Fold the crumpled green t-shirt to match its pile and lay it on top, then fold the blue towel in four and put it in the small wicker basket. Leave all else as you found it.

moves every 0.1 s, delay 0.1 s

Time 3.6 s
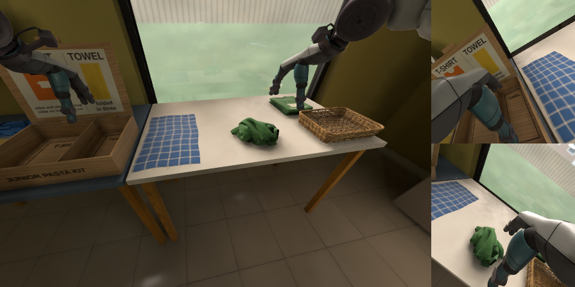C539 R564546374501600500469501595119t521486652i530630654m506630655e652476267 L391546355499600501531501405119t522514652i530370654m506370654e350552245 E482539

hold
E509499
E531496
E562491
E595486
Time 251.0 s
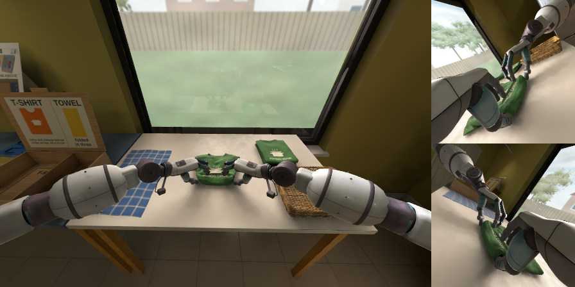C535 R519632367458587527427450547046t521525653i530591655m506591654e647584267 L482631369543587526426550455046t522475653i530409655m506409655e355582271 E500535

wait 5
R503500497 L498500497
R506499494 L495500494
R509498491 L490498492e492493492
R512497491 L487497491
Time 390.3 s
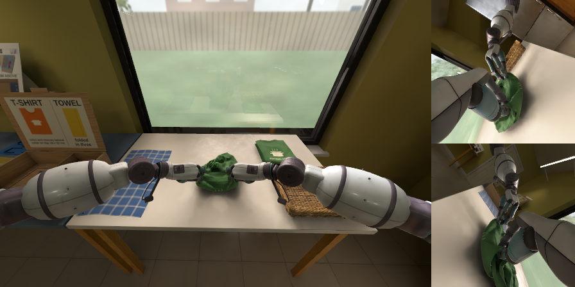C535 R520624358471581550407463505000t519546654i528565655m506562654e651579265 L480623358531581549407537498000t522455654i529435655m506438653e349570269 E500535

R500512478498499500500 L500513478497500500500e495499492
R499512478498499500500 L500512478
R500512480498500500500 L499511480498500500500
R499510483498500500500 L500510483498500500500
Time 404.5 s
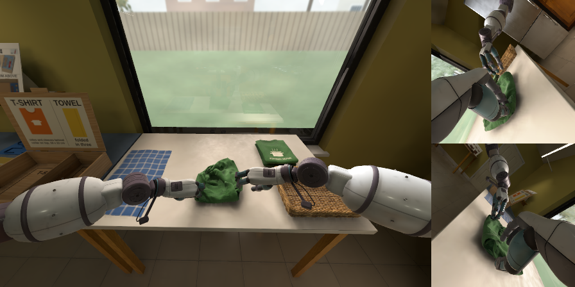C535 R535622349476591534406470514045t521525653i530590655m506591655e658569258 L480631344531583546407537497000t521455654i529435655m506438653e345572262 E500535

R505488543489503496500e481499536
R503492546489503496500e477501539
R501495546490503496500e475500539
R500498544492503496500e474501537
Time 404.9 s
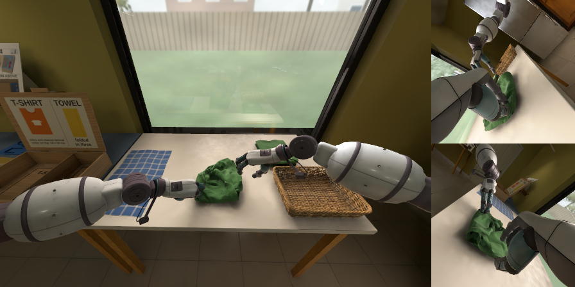C535 R538617366482597519405478522045t521525653i530590655m506591655e648569274 L480632344531583546407537496000t521455654i529435655m506438653e345572262 E500535

R499499542493504496500e474499535
R498501541493504496500e473498534
R497502541493504496500e471497533
R497503534495503496500
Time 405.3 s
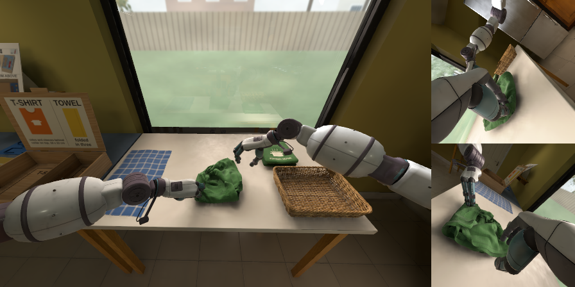C535 R537617384488599507405486529045t521525653i530590655m506591655e636569289 L480631344531583546407537497000t521455654i529435655m506438653e345571262 E500535

R498502524497502497500
R499502512498502498500
hold
hold
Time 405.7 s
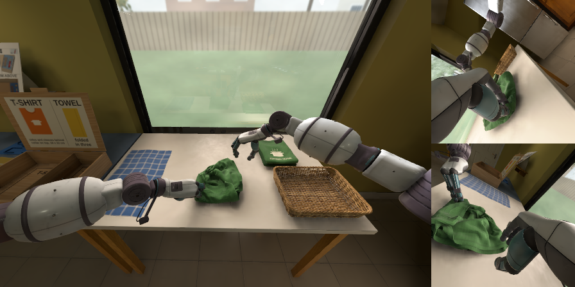C535 R537618393492600502406492532045t521525653i530590655m506591655e631569294 L480632344531583546407537497000t521455654i529435655m506438653e345572262 E500535

R500500500501500500500
R500500500 Lt503471489m500505497
Lt502481493i500511496m500498499
R500500500 Lt501500498i501491501m500487501
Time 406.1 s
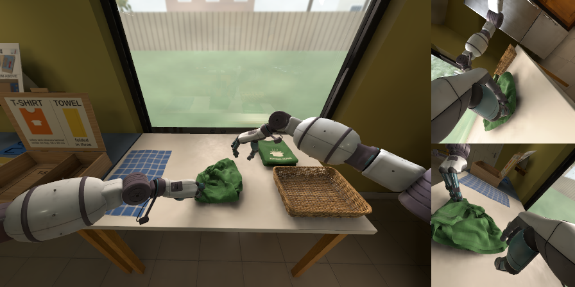C535 R537618392492600503406491532045t521525653i530590655m506591655e631569294 L480632344531583546407537497000t521455654i529435656m506437653e345572262 E500535

Lt500513500i501481500m500478502
Lt500517500i500481499m500480501
Lt500516501i500483500
Lt500507500i500493499
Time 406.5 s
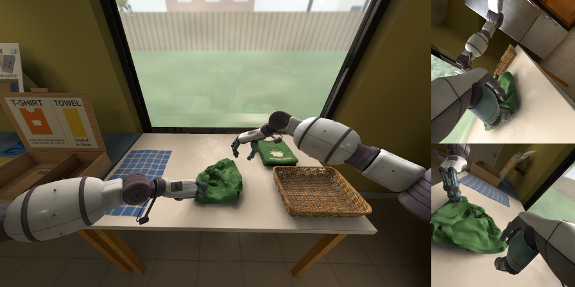C535 R537618393492600503406491532045t521525653i530590655m506591655e631569294 L480632344531583546407537497029t521467653i530418655m506417654e345572262 E500535

Lt500501500i500499499
hold
Lm500500501
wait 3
R500500497500499500500t500503500i500499500m500498500 L495499500t500501500i500499500m500499500
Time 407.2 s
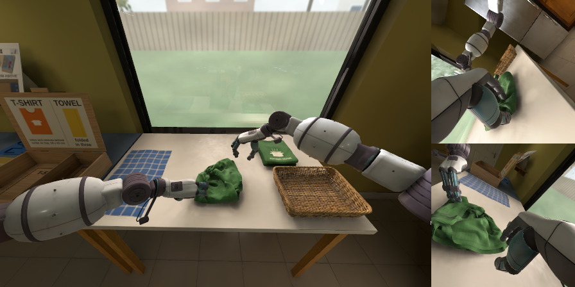C535 R537618393492600503406491532045t521525653i530590655m506591655e631569294 L480632344531583546407537497035t522470653i530415654m506414655e345572262 E500535

R500500494m500499500 L489498500t500505500i500495500m500495500
R500500490500498500500t500507499i500496499m500498499 L485495500t500508500i500492500m500493500
R500500487500497500500t500501500i500499500m500499500 L483492501i500494500
R499501485500497501500t500503500i500498500m500498500 L485487504497499501500
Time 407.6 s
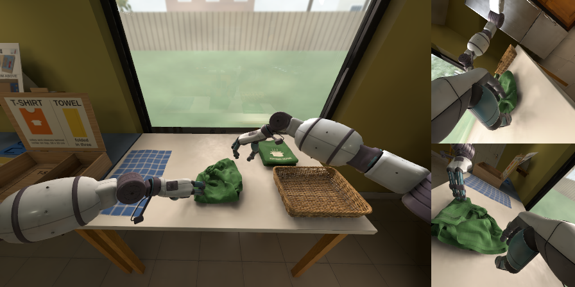C535 R537618389492600503405491529038t521530653i530588654m506589654e633569292 L474630344531583546407537497048t521476653i530408654m506408655e342568259 E500535

R499502484500498502500t500498500i500500501m500499500 L489483508494499502500t500501500
R498503483500498502500t500498500e510501490 L492479514492499503500e501486510
R498503483501498502500e509500491 L495478518491499504500
R497503484500498502500 L500480522491498504500
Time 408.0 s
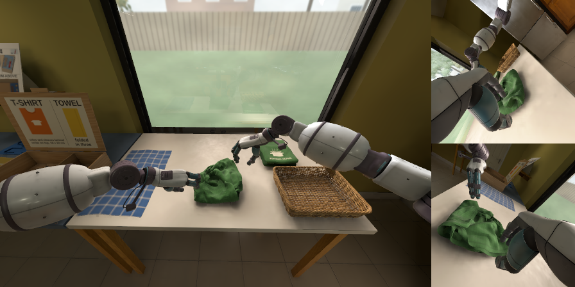C535 R536619381489599503404489526039t521528653i530588655m506588654e637570288 L470621349527589537406532491050t521477653i530407654m506407655e342563262 E500535

R496503486500498501500 L506485526492497503500
R496503487500498501500 L512489532493497503500
R496502488 L518490537494497503500
R497501489 L523491540494497504500
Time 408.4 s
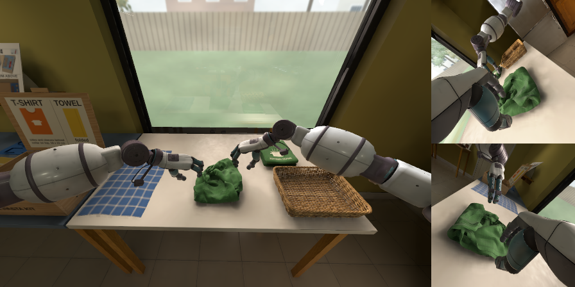C535 R534620375488599503404487524039t521528653i530588655m506588654e639571285 L475616362522594528405527484050t521477653i530407654m506407655e351563275 E500535

R496501489500499501500 L527493541494497504500e533495544
R496501490 L529494541494497504500e537495544
R495502491500498501500 L529495540494497504500e537494540
R496502492 L528498536495497504500
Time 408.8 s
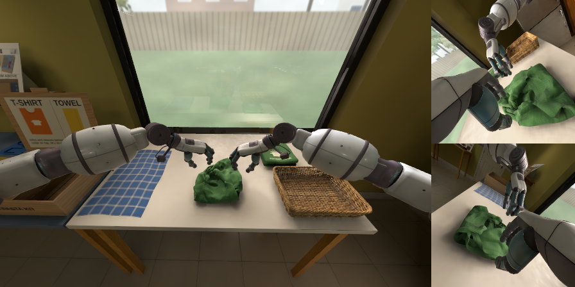C535 R532621371487599504404486522039t521528653i530588655m506588654e640571283 L486614379515597519404519478050t521477653i530407654m506407655e366561294 E500535

R496502492 L527501532495498504500
R496502492500499500500 L527506529495499504500
R496502493 L528509529496500504500
R496503494500499500500 L530514528496500504500e545500528
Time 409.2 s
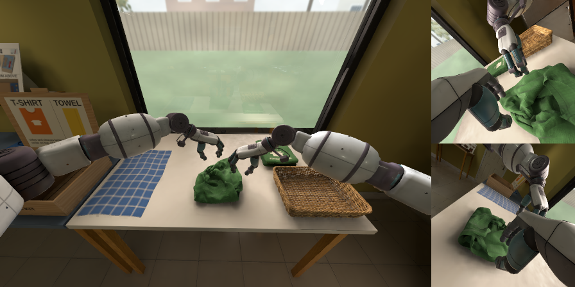C535 R530622368487599503403486521039t521528653i530588655m506588654e641572283 L498616392509599510404511475050t521477653i530407654m506407655e384561308 E500535

R496503494500499500500 L531517527495500505500e548501526
R496504495500498500500 L531521525495500505500e550503524
R496504496 L531523523496500504500e549504520
R496503497 L526520518497500503500
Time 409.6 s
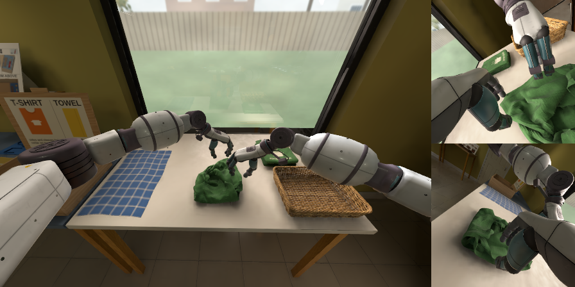C535 R528623366487599503403486519039t521528653i530588655m506588654e640573282 L511624403503600502403503475050t521477653i530407654m506407655e406562318 E500535

R497502497 L519515512498500503500
L510509506
hold
hold
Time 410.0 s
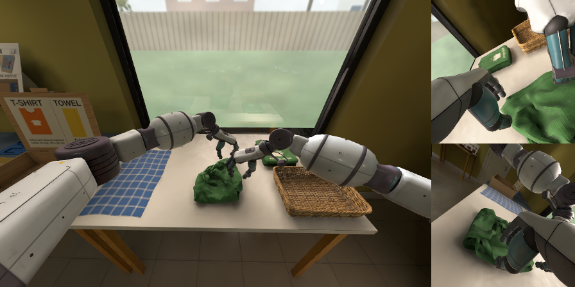C535 R527624365487599503403486519039t521528653i530588655m506588654e640573282 L516628406500600500403500475050t521477653i530407654m506407655e415563321 E500535

hold
R500503501 L501503501
R500507501 L502506501
R500510501499499499500e498500502 L503509502
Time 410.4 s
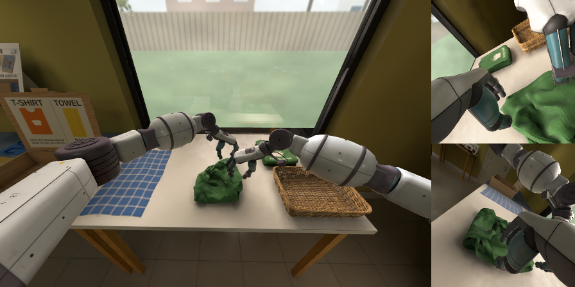C535 R528625365487599503403486519039t521528653i530588655m506588654e640574283 L516629407500600500403500475050t521477653i530407654m506407655e415564321 E500535

R500512501 L503510502
R499513501500500498500 L503511502
R499514501 L503512502
R500510501500500499500 L503509502
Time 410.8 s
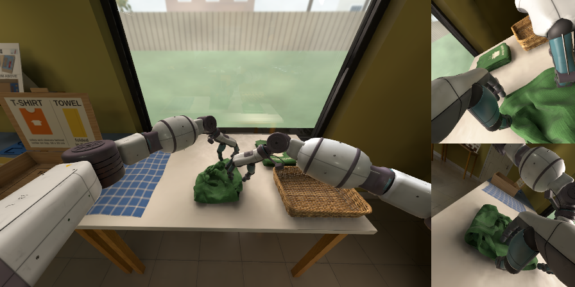C535 R528631366489599502402489518040t521528653i530588655m506588654e639575283 L518634408500600500403500475050t521477653i530407654m506407655e418567321 E500535

R500507501 L502507502
R500503500500500499500
R500501500
hold
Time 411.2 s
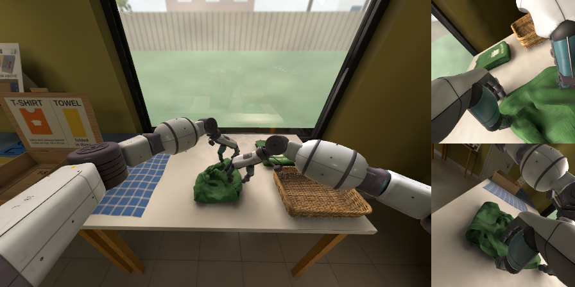C535 R528633366490599502402490518040t521528653i530588655m506588654e638575284 L518636408500600500403500475050t521477653i530407654m506407655e419568321 E500535

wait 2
Rt500501500i500497499m500499500 Lt500498500i500501500m500503500
Rt500504500i500493499m500495500 Lt500494500i500504500m500506500
Ri500494500
Rt500504500m500495500 Lt500495500i500504500m500506500
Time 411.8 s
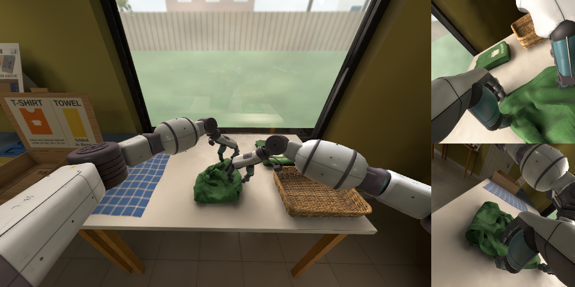C535 R528633366490599502402490518034t521530653i530583654m506585654e638575284 L518636408500600500403500475044t521474653i530409654m506411655e419568321 E500535

Rt500503500i500496500m500495500 Lt500496500i500504500m500506500
Rt500503500i500495500m500495500 Lt500496500i500504500m500506500
Rt500503500i500495500m500495500 Lt500496500i500504501m500506500
Rt500504500i500495500m500495500 Lt500495499i500504500m500506499
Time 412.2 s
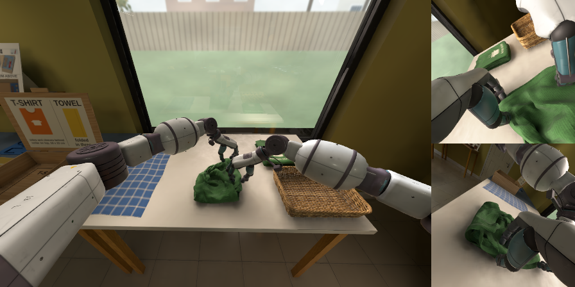C535 R528633366490599502402490518025t521533653i530578655m506579654e638575284 L518636408500600500403500475033t522470653i530414654m506418655e419568321 E500535

Ri500494500m500495500 Lt500495500i500505500m500506500
Rt500504500i500494500m500495500 Li500507500m500506500
Rt500504500i500494500m500495500 Lt500497500m500505500
Rt500504500i500494500m500495500 Lt499495500i500506500m500506500
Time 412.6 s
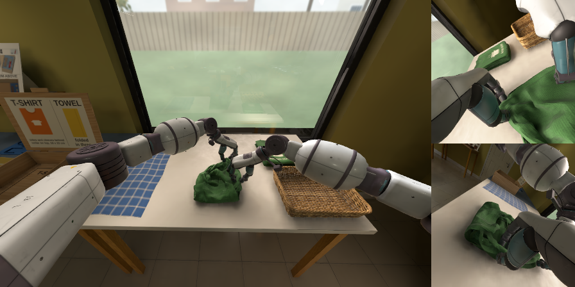C535 R528633366490599502402490518015t522537653i530572655m506573655e638575284 L518636408500600500403500475022t522465653i530420655m506425655e419568321 E500535

Rt500504500i500494500m500495500 Li500507500m500506500
Rt500504500i500493499m500495500 Lt500495500i500507500m500505500
Rt500505500i500492499m500495500 Lt500495500i500507500m500506500
Rt500506500m500494500 Lt500495500i500507500m500506500
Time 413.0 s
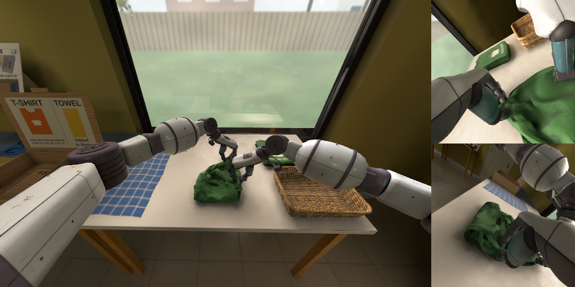C535 R528633366490599502402490518005t521541653i530566655m506567655e638575284 L518636408500600500403500475008t522459653i530429655m506433655e419568321 E500535

Rt500506500m500494500 Lt500495500i500507500m500506500
Rt500503499m500497499 Lt500494499i500508499m500505499
Rt501514496i499490496m500495497 Lt500493499i500507498
Rt502524492i499484493m500492495 Lt500497499m500502499
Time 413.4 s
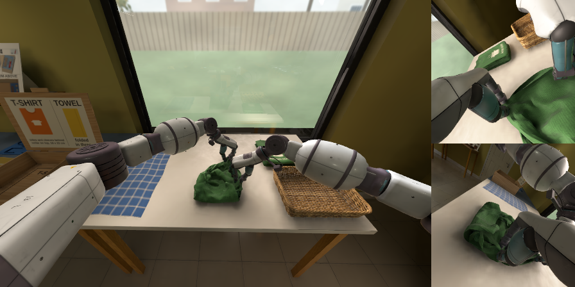C535 R528633366490599502402490518003t521541654i530564655m506564656e638575284 L518636408500600500403500475001t522457654i530435656m506437655e419568321 E500535

Rt503531489i498480491m501490495 Lt501488497i500509497m500505498
Lt502478492i499515494m501508496
Lt503471489i499519492m501510495
Ri494484493 Li498519492
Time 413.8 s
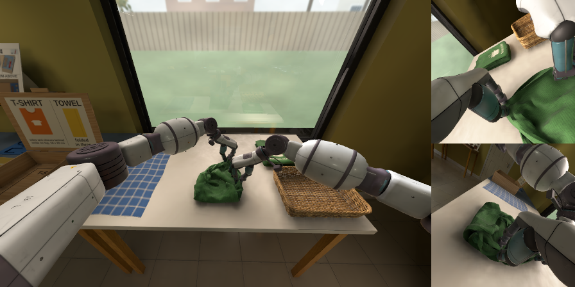C535 R528633366490599502402490518000t521542654i536560654m506565655e638575284 L518636408500600500403500475000t522456654i532437655m506440654e419568321 E500535

hold
Li492515493m501507496
Ri492487494 Lt502473490
hold
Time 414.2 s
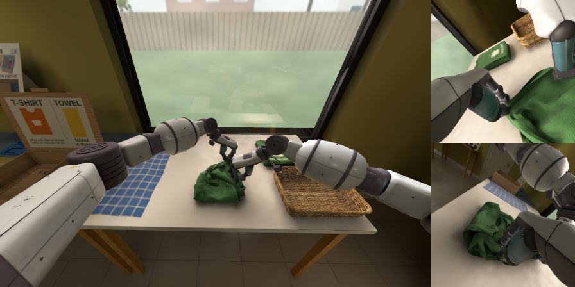C535 R528633366490599502402490518000t519545653i535558653m506565655e638575284 L518636408500600500403500475000t522454653i536439655m506440654e419568321 E500535

Li493516493
Ri496484493
hold
hold
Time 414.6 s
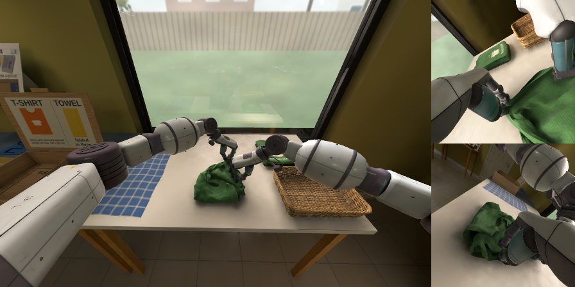C535 R528633366490599502402490518000t517545653i531559654m506565655e638575284 L518636408500600500403500475000t522454653i538440654m506440654e419568321 E500535

R501495501 L498495500
R501490503 L495489501500500499500
R502483505 L492482502500500498500
R502479506 L491478502500500498500e488490499
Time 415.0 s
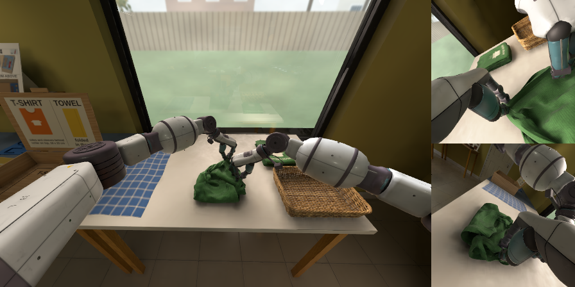C535 R528630367490599502402490518000t517545653i531559654m506565655e638575284 L517633408501600500403501475000t522454653i538440654m506440654e418567321 E500535

R502476507e501488505 L490474502501500498500e487488499
R503476507e500487505 L490475502501500498500e488490499
R503480506 L492480502500500498500e492493499
R501487503 L494487501e494495499
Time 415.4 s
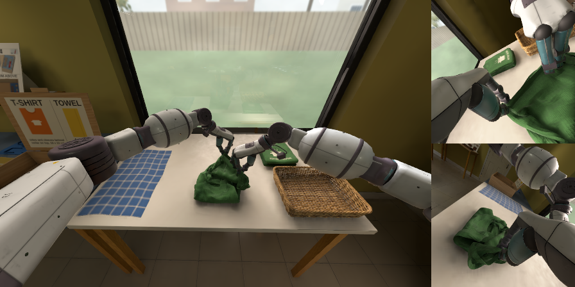C535 R529619370490599502402490519000t517545653i531559654m506565655e639570286 L513621409504600502403505475000t522454653i538440654m506440654e412562321 E500535

R500494502 L498493500500500499500e497497500
hold
hold
L500501500
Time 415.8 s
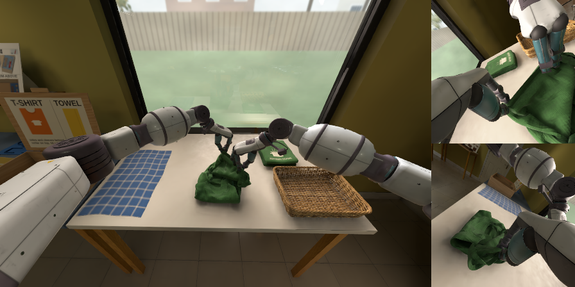C535 R529617370490599502402490518000t517545653i531559654m506565655e638569287 L512620409505600502403505475000t522454653i538440654m506440654e411561320 E500535

hold
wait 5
R500494501 L495494499
R500487502 L489488497500501499500
R499480505 L482481497
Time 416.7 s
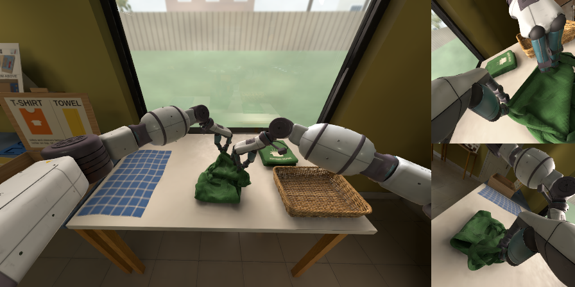C535 R529616370490599502402490518000t517545653i531559654m506565655e638569287 L511618409505600502403505475000t522454653i538440654m506440654e410561320 E500535

R498477508 L477478496500500499500
R497477511 L476476497500500499500
R496479513m500489494 L475480498500500499500e479490493
R495482514 L475483499500500498500e480492493
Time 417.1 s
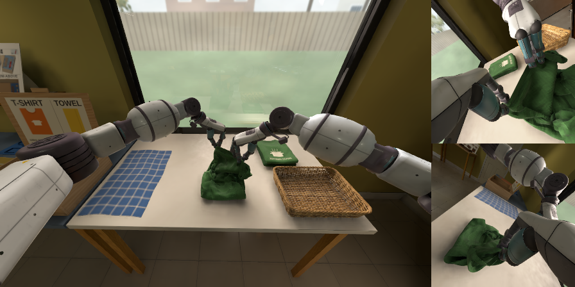C535 R528606375490599502402490518000t517545653i531559654m506565656e637566290 L502609408507600502403507476000t522453653i538440654m506440654e402558318 E500535

R495486516 L474486499e481495492
R493490518500501500500 L473489501e483496492
R491493520e486494514 L471491502499499500500
R488495523500502499500 L469493504499498500500
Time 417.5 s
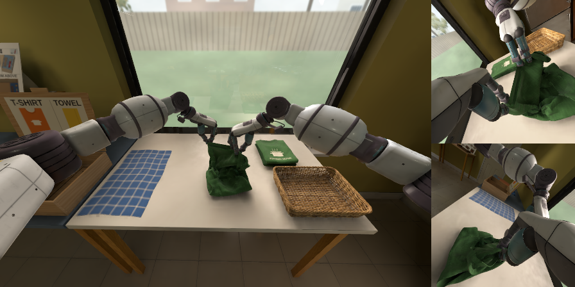C535 R525600383490599502402489519000t517545653i531559654m504565656e630563297 L489602407508600502404509475000t522453653i538440654m506440654e392554313 E500535

R485495527 L468493505500498500500
R483498529500502499500 L468496506500498500500
R484498531 L470497508500498500500
R487499531501502498500e474494519 L475499508
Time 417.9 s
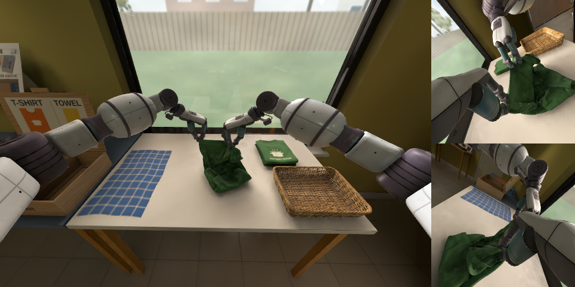C535 R518599393490600501403490520000t516545653i531559654m504567656e622562304 L478600409509600503405509472000t522453653i538439654m506440654e387554311 E500535

R490501530501503498500e477493516 L479501509500499501500
R493506529501505499500e479497513 L482506510500498501500
R495511528501505499500e480501511 L484512512t502475490
R496518528500505499500e479504510 L486519514499499501500
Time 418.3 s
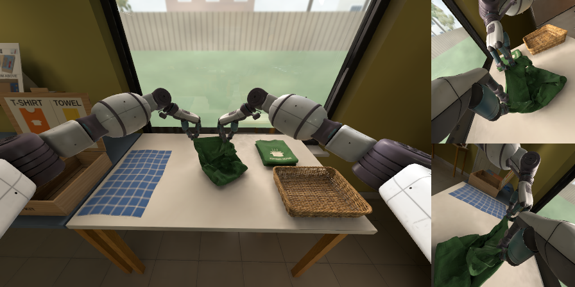C535 R512601407492600502403491524000t516546653i531559654m504568657e607561313 L470602414509600503405509469000t522452653i539438655m506439654e386555310 E500535

R497522528500506499500e480505509 L488523515
R498524527501506498500e482505506 L490525515500499502500
R500525524501506498500e483506506 L491526514
R503525522501506498500e484507505 L493525513
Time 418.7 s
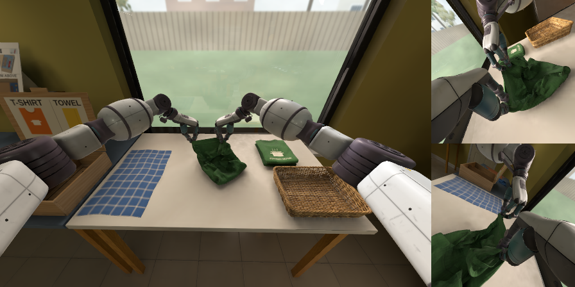C535 R509610417493600501405493530000t516546653i531558653m504569657e597563317 L467611420508600502406508467000t523451653i539438655m506439654e391558312 E500535

R504525520501505498500e485507504 L494525512
R504527519501505499500e486508503 L494526513500500502500
R505530518501505499500e487509502 L495529512
R506531516501505498500 L496530511
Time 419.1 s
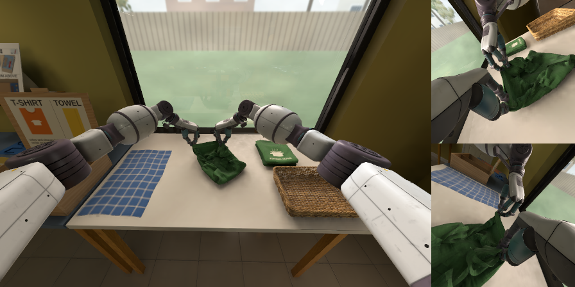C535 R509620424493600501406493534000t515546653i531558653m504569657e591566319 L466620425507600502406507466000t523451653i539437655m506439654e397562314 E500535

R506530514501505498500 L495529511
R506526511501504498500 L495525509500501502500
R506521508 L496519505
R506512505501503499500 L497510502
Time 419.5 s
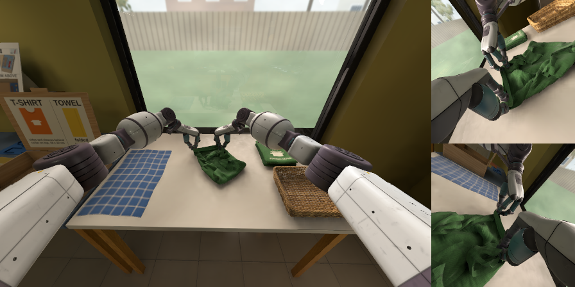C535 R509631428494600501407494536000t515546653i531558653m505569657e584570319 L466631429506600502406506466000t523450653i539437655m506439654e405566317 E500535

hold
L496502499
hold
hold
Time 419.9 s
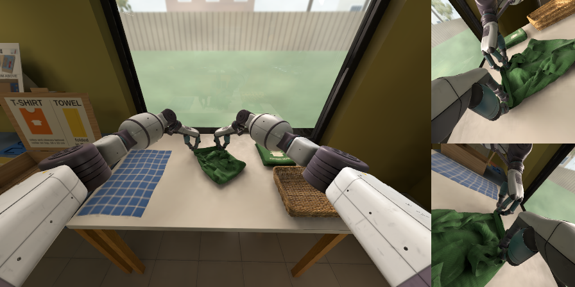C535 R509632429494600502407494537000t515546653i531558653m505569657e583571320 L466632430505600502406506466000t523450653i539437655m506439654e407567318 E500535

hold
hold
hold
R503502502
R499504502t508520493i498492496m502489494
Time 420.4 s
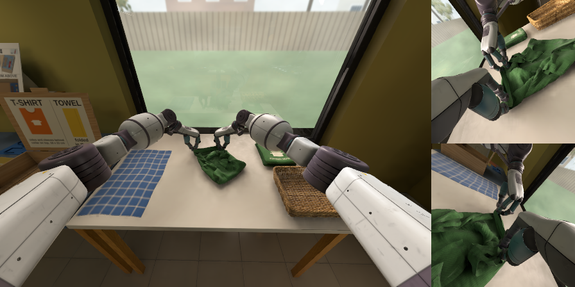C535 R509632429494600502407494537000t515546653i531558653m505569657e583571320 L466632430505600502406506466000t523450653i539437655m506439654e407567318 E500535

R497505502t507502498i499511502m501504497
R497504502t506485501i500525502m501509497
R498503502t507480502i500527501m500516498
Rt504478501i500522499m500516498
